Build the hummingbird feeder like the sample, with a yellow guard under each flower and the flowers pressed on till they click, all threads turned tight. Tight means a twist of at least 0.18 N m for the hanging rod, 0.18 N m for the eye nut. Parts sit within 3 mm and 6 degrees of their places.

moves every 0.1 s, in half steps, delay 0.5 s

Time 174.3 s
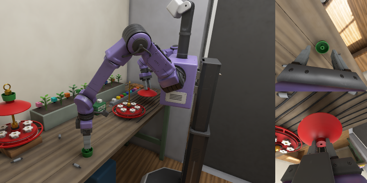C520 R525615589523594476573500568032e583545644 L446634430500600500523500403068e498513421

R458404444
R460408442e460440452
R464424447
R469446458
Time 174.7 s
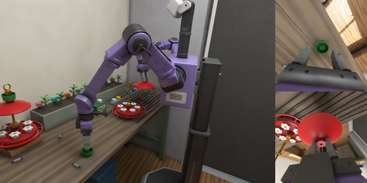C520 R518597580523594476573500568032e575530640 L446634430500600500523500403068e497513421

R482470474
R491488489
hold
hold
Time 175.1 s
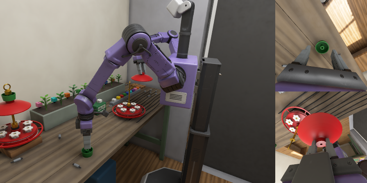C520 R511580570523594476573500568032e568517631 L446634430500600500523500403068e497513421

hold
R500500500
R490500485 L500500500
R474498457
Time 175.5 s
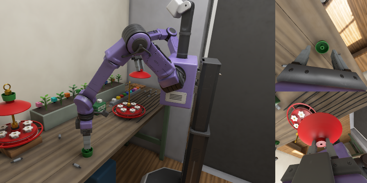C520 R508575566523594475573500568032e564512626 L446634430500600500523500403068e497513421

R456496428e435476452
R443496408e419476436
R437498397e413482428
R434504394e414486423
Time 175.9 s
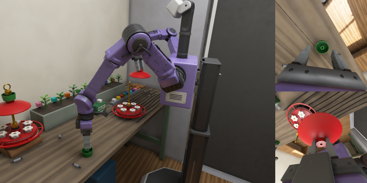C520 R508575566523594475573500568032e564512626 L446634430500600500523500403068e497513421

R444506409
R461510434
R480524465
R492550486
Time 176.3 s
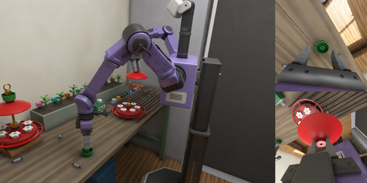C520 R500574554524594476573499568032e555508619 L446634430500600500523500403068e497513421

R499564498
R498556501
R500534500
R500514500e494510505
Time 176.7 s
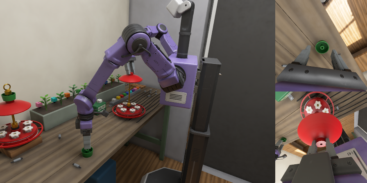C520 R491575539524594476573499568032e541506607 L446634430500600500523500403068e497513421

hold
hold
hold
hold
